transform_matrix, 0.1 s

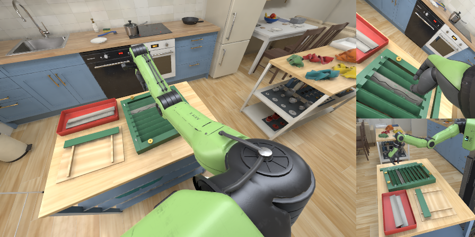R 716 -214 178, -24 2 -97, 96 -13 -24, 6, tips 15 31 124, 16 61 125, 7 43 74, -10 40 66. Base. Head -35 52. Camera 112 -43 629, 51 -35 -79, -57 -82 0
matrix: 0.132 0.962 -0.240 0.716 0.991 -0.132 0.018 -0.214 -0.015 -0.240 -0.971 0.178; gripper: 0.006; thumb: 0.015 0.031 0.124; index: 0.016 0.061 0.125; middle: 0.007 0.043 0.074; ring: -0.010 0.040 0.066
base: 0.000 0.000 0.000
head: -0.609 0.906

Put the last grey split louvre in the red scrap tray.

matrix: 0.133 0.962 -0.240 0.716 0.991 -0.132 0.018 -0.214 -0.015 -0.240 -0.971 0.159; index: 0.015 0.061 0.126
head: -0.608 0.906
